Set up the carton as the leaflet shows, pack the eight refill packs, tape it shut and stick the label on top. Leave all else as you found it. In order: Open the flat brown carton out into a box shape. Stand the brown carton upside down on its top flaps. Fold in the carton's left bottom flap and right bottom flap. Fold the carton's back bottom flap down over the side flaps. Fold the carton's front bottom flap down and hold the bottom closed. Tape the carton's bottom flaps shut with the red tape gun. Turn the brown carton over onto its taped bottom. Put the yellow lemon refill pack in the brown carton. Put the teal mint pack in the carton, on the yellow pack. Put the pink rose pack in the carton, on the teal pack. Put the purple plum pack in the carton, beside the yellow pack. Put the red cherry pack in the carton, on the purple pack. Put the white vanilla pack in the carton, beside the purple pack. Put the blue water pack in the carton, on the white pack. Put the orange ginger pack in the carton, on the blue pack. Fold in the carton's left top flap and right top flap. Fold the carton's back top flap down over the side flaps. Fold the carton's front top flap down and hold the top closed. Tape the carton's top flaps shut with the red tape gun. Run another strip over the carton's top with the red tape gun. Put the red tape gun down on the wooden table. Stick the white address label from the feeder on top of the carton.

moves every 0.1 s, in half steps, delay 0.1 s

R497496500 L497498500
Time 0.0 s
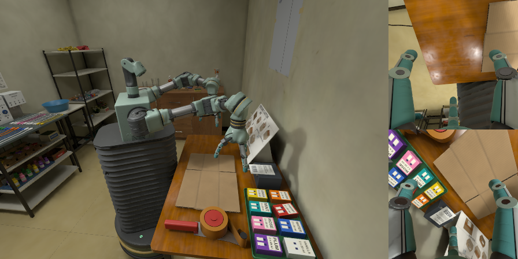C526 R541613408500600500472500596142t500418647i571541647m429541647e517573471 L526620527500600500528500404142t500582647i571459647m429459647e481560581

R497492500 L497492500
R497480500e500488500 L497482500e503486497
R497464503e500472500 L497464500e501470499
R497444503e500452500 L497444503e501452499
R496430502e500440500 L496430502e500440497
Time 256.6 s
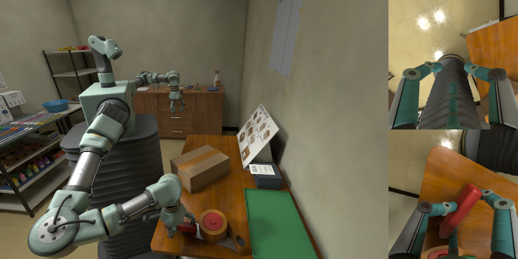C526 R477661360499599512524488596062t500500637i542530647m444533646e418599316 L462613561500600500600500507049t500533646i528484647m472484647e400559594

R510434504521506525500 L519500397t500524500i521488500m479488500
R517416508527508533500 L525502367500498500500t500526500i523487500m477486500
R520402513531510537500 L530502347t500525500i524486499m476486499
R525398517534510540500 L531502338500496500500t500516500i517490499m483490499
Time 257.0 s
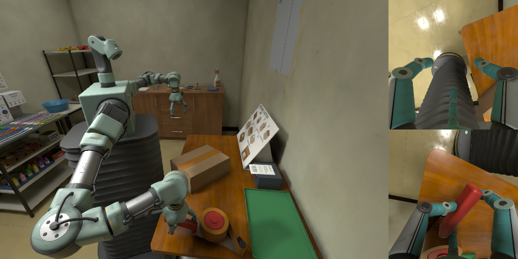C526 R478653361489597520528483595061t500500637i542530647m444532647e424595314 L465613549500600500600500507096t500557647i548472647m452472648e410560593

R528398523535510538500 L529502336t500510500
R531402526537508540500i501492499m502501500 L528502335t500506500
R534406531535508538500i502487498m504502500 L528502335499498499500
R535410533535508538500i501485498m505502500 L529502336t500500499
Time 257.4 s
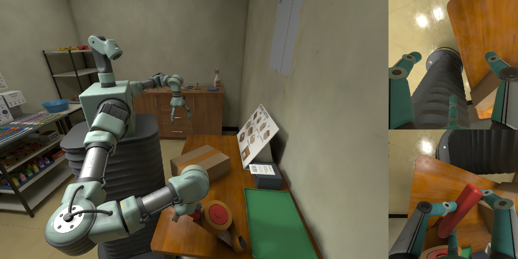C526 R482638364470588538538474589062t500500637i541531647m443532647e435588313 L470614523500600501600500508134t500576647i565463646m435463647e435562583

R537418534534510537500i498484498m506496500 L528502343500498500500t500499500
R537426534532510533500i495482498m506488501e567456510 L527502353500498500500t500499500
R535432533529512530500i492480498m505482501e559484516 L523502360
R534440534528512529500 L522502370499498499500
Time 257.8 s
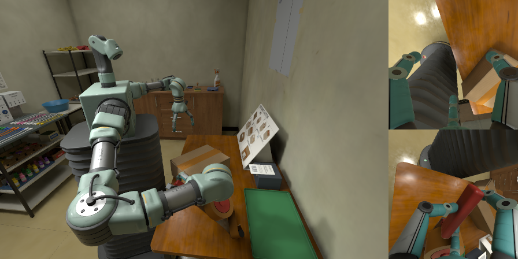C526 R488625370455571555548468581065t500502635i542532645m446538645e448579314 L475614498500600501600500509135t500576647i565463646m435462647e459564565

R534444537528512529500 L522502373499498499500
R540440542529510530500 L522506373
R546430548531512534500 L522514373
R552414553532512536500 L519532392
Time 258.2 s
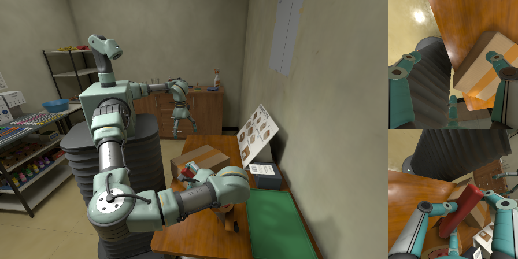C526 R494615375449553567559465573062t500501636i541532645m445533646e456583317 L479615477500600501599500510134t500576647i565463646m435462647e472565546

R554398556534514537500 L514552417
R555386559534514537500 L507574452e510564454
R555380562533514538500 L501586479e498574479
R556382563533514538500 L497586494499498499500e491570495
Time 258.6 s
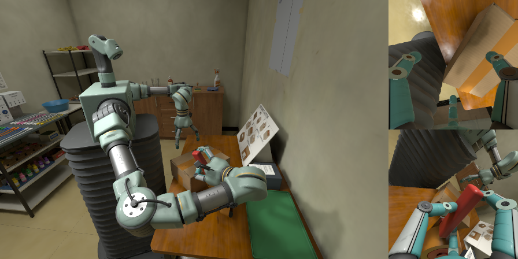C526 R503601384445529578571467562061t500501636i541532645m445532646e466591325 L482622461500600501599500511134t500576647i565463646m435462647e478570531

R559390566532512536500 L496578499
R564404575529512530500 L497562500
R566420588525510523500e574546599 L497548500
R566438605517506513500e579532606 L497532500
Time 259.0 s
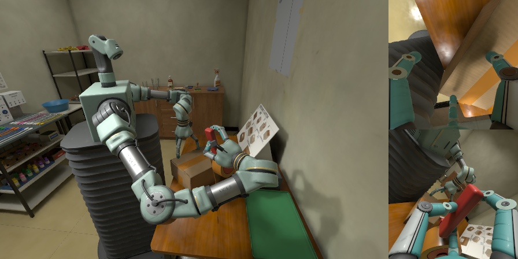C526 R513583394447504585581474552061t500501636i541532645m445532646e476599336 L482635460500600500599500511134t500576647i565463646m435462647e476580530

R567450622512504505500e581518613 L497520503
R564462633 L497516503
R559470642503502500500
R552478647
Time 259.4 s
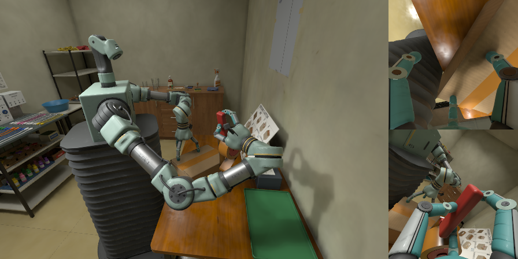C526 R524575412449495586584476548061t500501636i541532645m445532646e488603353 L482638460501600499599499511135t500576647i565463646m435462646e476583531

R544484650499502501500 Lm500501501
R533490653499502501500
R523496655497502503500
R513508654e527510612
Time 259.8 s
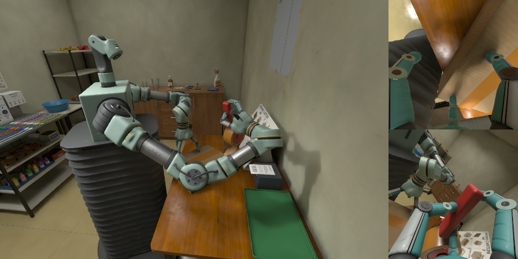C526 R532572435449494586584477548061t500501636i541532645m445532646e498602370 L482638460502600498599498511135t500575647i565463646m435461646e475583531

R504518648497502503500 Lm500502501
R499542633497502503500
R496560611496500504500
R496574578497500506500
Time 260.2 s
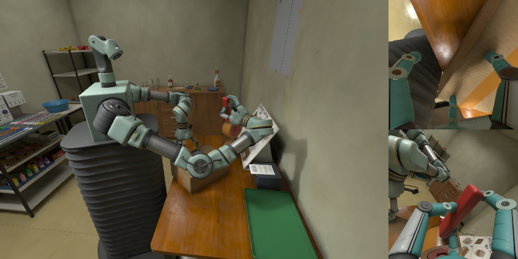C526 R534575458450495586585480548061t500501636i541532645m445532646e501604386 L482638460502600498599498511135t500575647i565463646m435461646e475583531

R496578548 Lm500503501
R498558526499502501500
R498532511
hold
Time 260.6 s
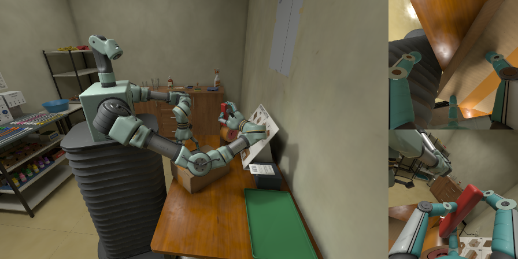C526 R534587469450494586586483549061t500501636i541532645m445532646e500608393 L482638460502600498599498511135t500575647i565463646m434462646e475583531

hold
hold
R494500497499500501500 Lm500503501
R493504496497500503500
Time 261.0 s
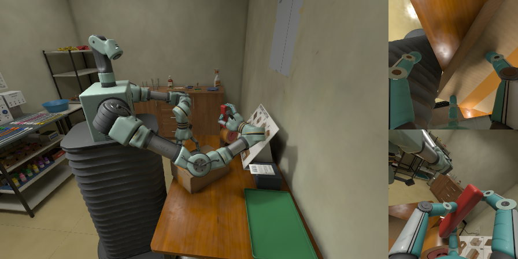C526 R534588469450495587586483548061t500501636i541532645m445532646e499609393 L482638460502600498599499511135t500576647i565463646m434462646e475583531

R490508493495500506500
R490508493492500509500
R490504493489500515500
R490500493485500519500 Lm500504501
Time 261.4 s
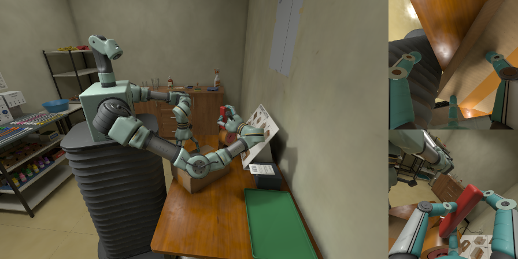C526 R532590468450496587587490549061t500501636i541532645m445532646e498610391 L482638460502600498599499511135t500576647i565463646m434462647e475583531

R491496495482500522500
R491494495482498522500i502490502m499498502
R491494495484498523500i502486502m498493503
R491494495487500520500i501485502m496486503
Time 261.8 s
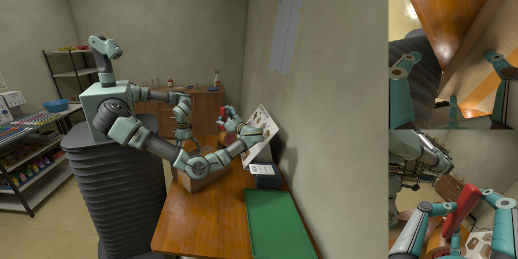C526 R532590468451498587587502549065t500502636i543529646m446541645e498611390 L482638460502600498599499511135t500576646i565463646m434462647e475583531

R494494495489500515500i498483501m502483503
R496496496i495482499m506481502
Ri493482497m506481502 Lm501504501
hold
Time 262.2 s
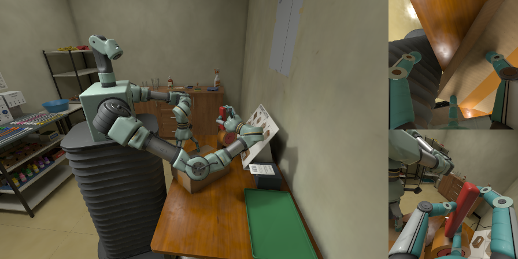C526 R531590468451499587587508549062t500500637i545524648m450544646e498611390 L482638460502600498599499511135t500576646i565463646m434462647e475583531

hold
R496496499497500506500
hold
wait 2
R494484500496498504500e499508543
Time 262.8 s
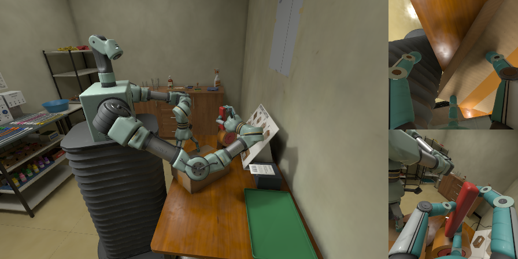C526 R531590467451499587587509549062t500500637i545523647m450544646e498611390 L482638460502600498599499511135t500576646i565463646m434462646e475583531

R496474499495498506500e494514571
R497458500495500509500e496512586 Lt500499500
R497450500493500510500e500500579
R493446496497500506500e504492558 Lt500499501
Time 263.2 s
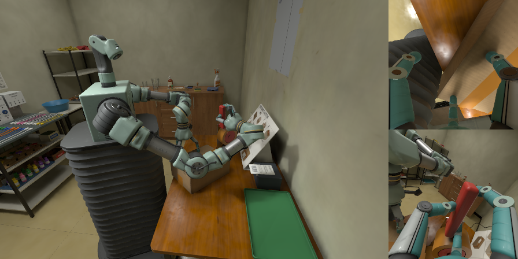C526 R531587467450499587586510549062t500500637i545523647m450544646e497613397 L482638460502600498599499511135t500576646i565463646m434462646e475583531

R487448491501500501500e504492539
R477458484507500493500e498502517
R471470478511500485500e492512503 Lm502505502
R464484474515500481500e486520495
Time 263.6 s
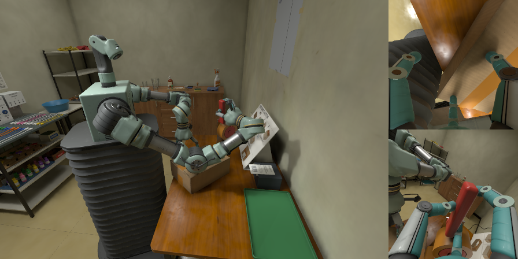C526 R530579467451498587587509549062t500500637i546522647m451544646e497612405 L482638460502600498599498511135t500576647i565463646m434462646e475583531

R464492472516500480500e483524489
R465496473513500483500i495502499m495487500e483524489
R468500476509500487500i492501499m496487500
R472500480505498491500i491499498m497486499
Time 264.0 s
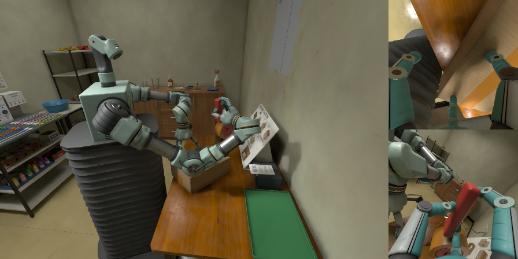C526 R524578463451497587587495549063t500500637i545526647m449541646e494616404 L482638460502600498599499511135t500576647i565463646m434462647e475583531

R475504483504498496500i490491498m500484500 Lm502504501
R477504481i490479499m502483501
R475504480501500499500i491479499m504482502
R469504477501500499500 Lt500498500
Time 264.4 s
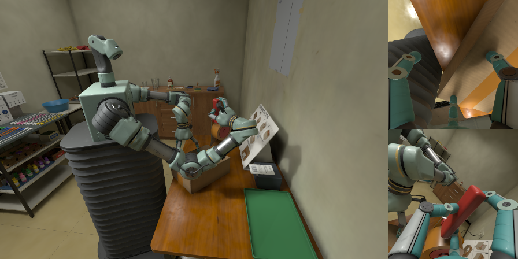C526 R520577460450496586586489549067t500504634i542535645m445537645e492619402 L482638460502600498599499511135t500576647i565463646m435462647e475583531

R466506474501500499500
R458506469503500497500
R448508462504500496500
R430510449505500491500i500488501m499495501
